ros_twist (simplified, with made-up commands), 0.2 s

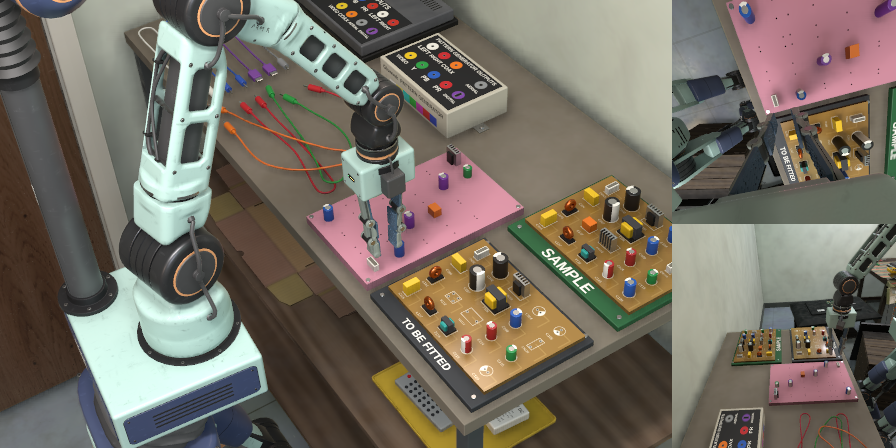R 378 65 74, 1 -1 -100, 100 7 1, 27. Camera -176 -1094 1312, 28 68 -68, 89 -44 -7

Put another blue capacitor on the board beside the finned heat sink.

twist: {linear: {x: -0.045, y: 0.289, z: -0.002}, angular: {x: 0.00, y: 0.01, z: 0.04}}
gripper: {position: 0.027}
